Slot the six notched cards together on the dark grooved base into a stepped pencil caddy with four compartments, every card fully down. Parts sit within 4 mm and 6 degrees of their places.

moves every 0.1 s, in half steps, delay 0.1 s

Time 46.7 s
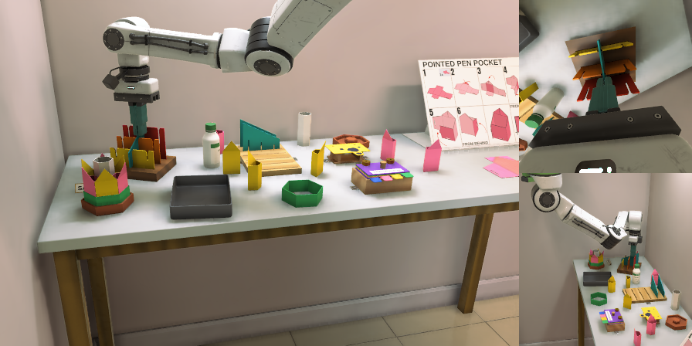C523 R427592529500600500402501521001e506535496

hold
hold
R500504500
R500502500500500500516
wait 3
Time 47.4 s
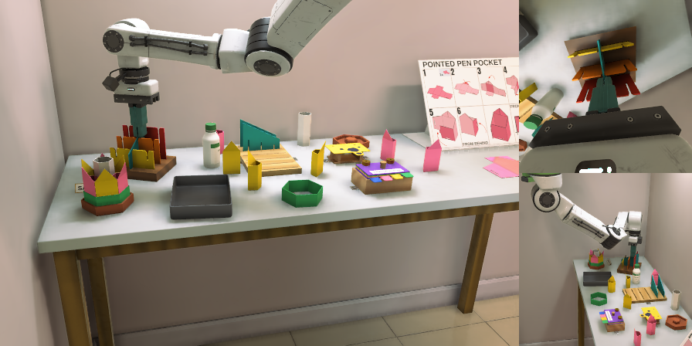C523 R427593529501600500402501521001e505535495

hold
hold
R502496500
R502486500
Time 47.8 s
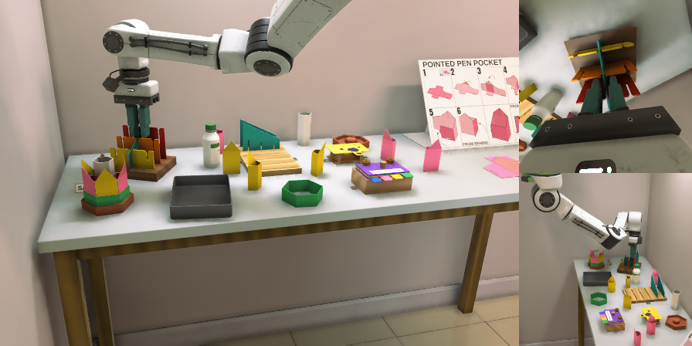C523 R427593529501600500402501521017e505535495

R502470500
R504446504500496502500
R512428505500490500500
R527432510500478500500e523488518
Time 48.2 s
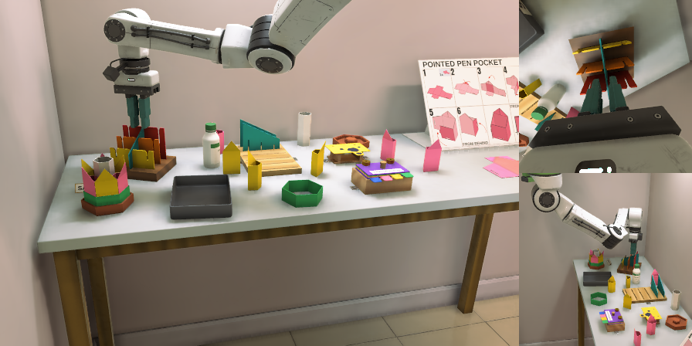C523 R428585529500600500402500519017e507534497

R539450515500466500500
R548472518500460500500
R550484518500460500500
R549494516498460500500
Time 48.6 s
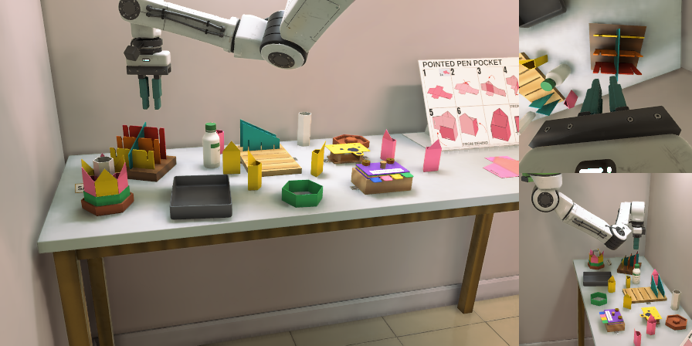C523 R436576532500600500400500495017e514532501

R550498518498460500500
R550500518500460498500
R548500518500460498500
R548500518500460500500
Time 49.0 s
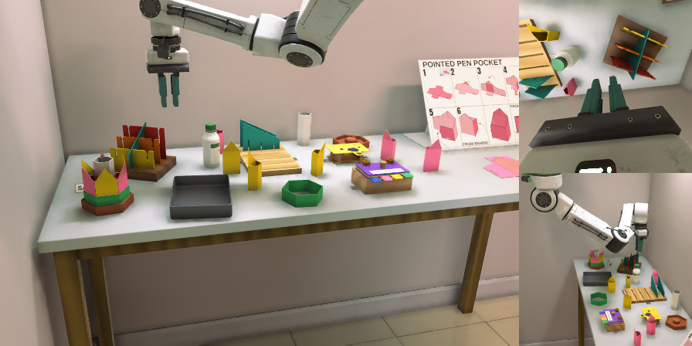C523 R446576536500600500406500467017e523532503

R550500518500460500500
R549500516500460500500
R550500518500460500500
R548498518500460500500e540498503
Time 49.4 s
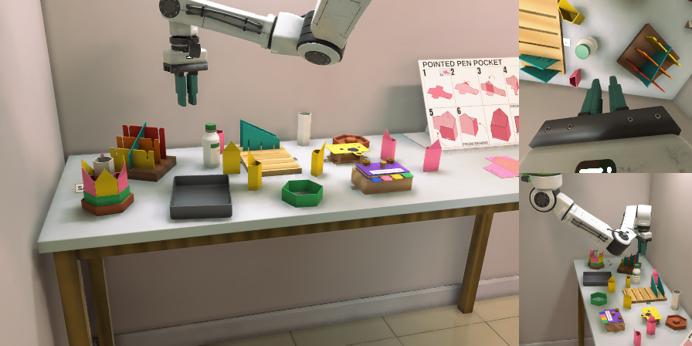C523 R456576540500600500419500441017e533531505

R548498518500460500500
R547500516500460500500
R550500518500460500500
R550500518500460500500
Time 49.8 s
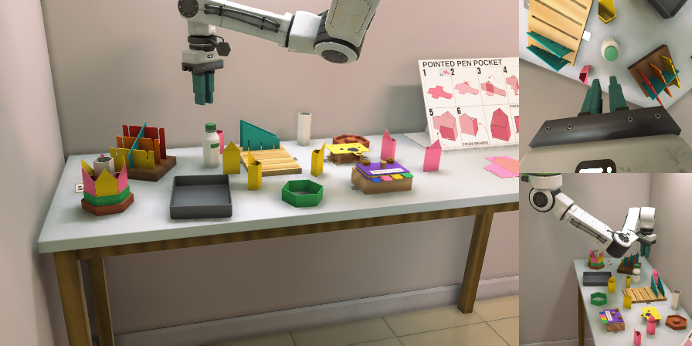C523 R466576544500600500440500420017e542530506

R547498516500460500500
R548498518500460500500
R548498518500460498500
R550500518500460498500
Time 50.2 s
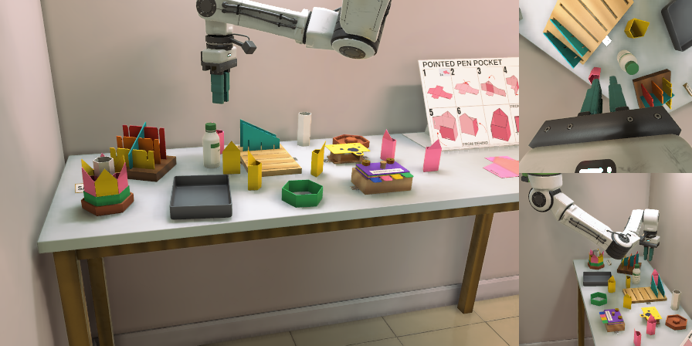C523 R476576547500600500465500406017e551528506

R550500518500460500500
R550502518500460500500e535500491
R547504516500458500500e525516484
R547514516500460500500e525516484
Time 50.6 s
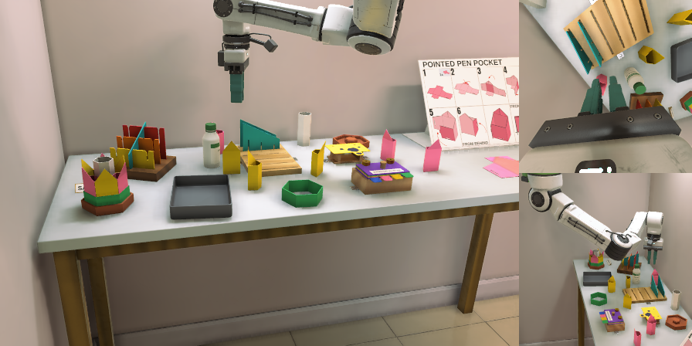C523 R487576551500600500494500400017e558526506

R548524518500462500500e529506488
R541544515500466500500
R531560512500472500500e511524481
R519556507500484500500e496534478
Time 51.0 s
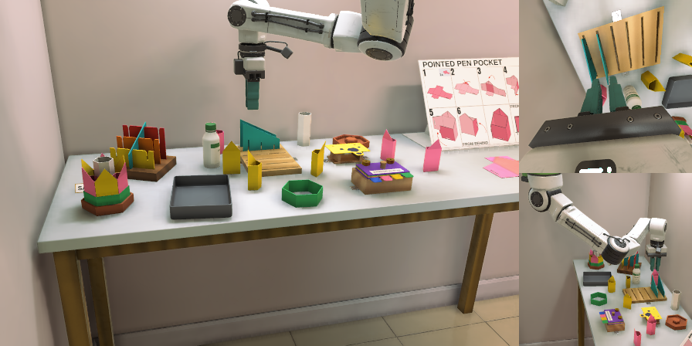C523 R496583554500600500520500402017e564528503

R506538502e491530483
R500518500e493516490
hold
hold
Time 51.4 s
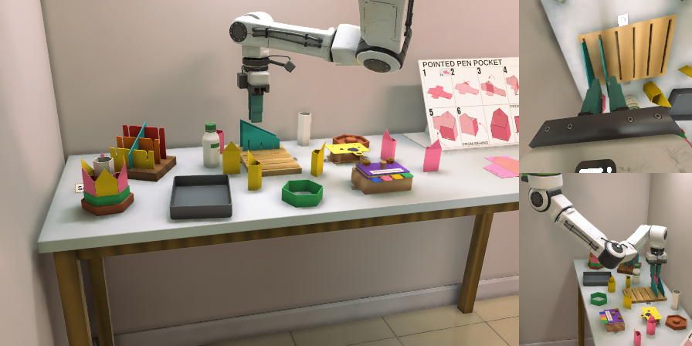C523 R497590555500600500525500403017e563533500

hold
R500506500
R502512500
R502524498
R500530498
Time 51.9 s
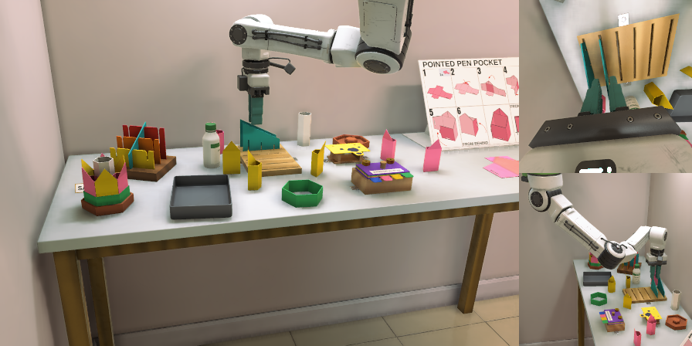C523 R497592555500600500524500403017e563534499

R500526500
R500516500
R500508500
hold
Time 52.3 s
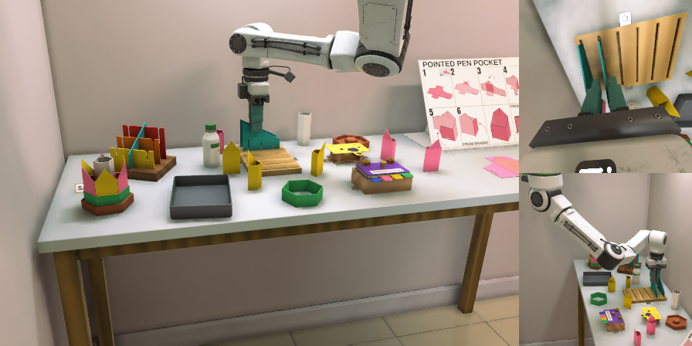C523 R497597555500600500524500403017e562535498

hold
R500500500500500500483
hold
hold
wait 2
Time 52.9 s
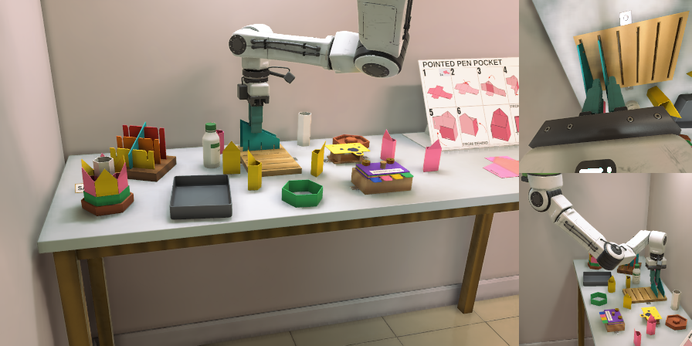C523 R497597555500600500524500403010e562536498

hold
R500496498
R500486500
R502472500
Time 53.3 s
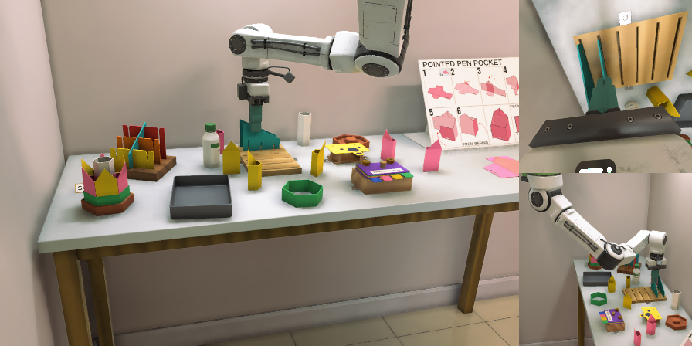C523 R497597555500600500524500403001e562536498

R502448500
R500424500
R498402500500502500500
R496394498500504500500e504466522
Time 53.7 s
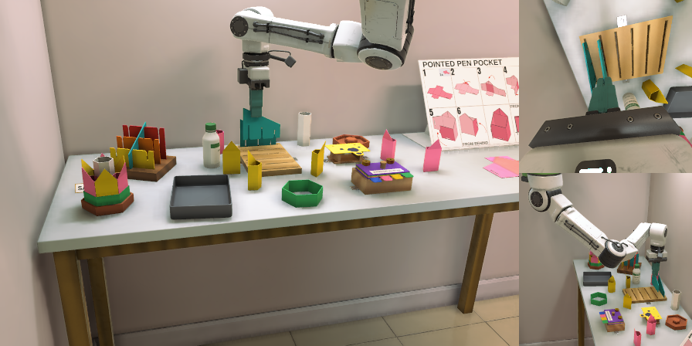C523 R497584555500600500524500403001e564532500

R485398493500514500500
R475412488498524500500
R467438485498532500500
R463458483500536500500
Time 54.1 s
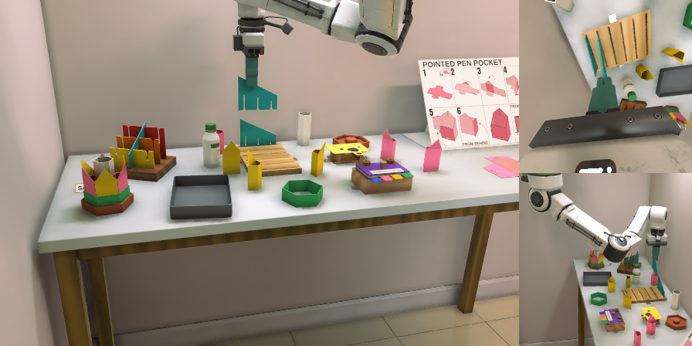C523 R494565553500600500512500401001e563526505

R458476481500538498500
R458484479500540500500
R460492479500540500500
R460496481500540500500e464516499
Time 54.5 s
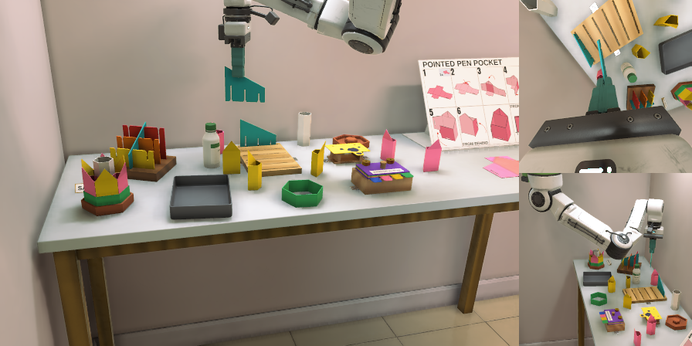C523 R485560549500600500484500401001e557525507

R459498483500538500500e460516497
R460500481500538500500
R460498481500538500500
R460500481500538500500
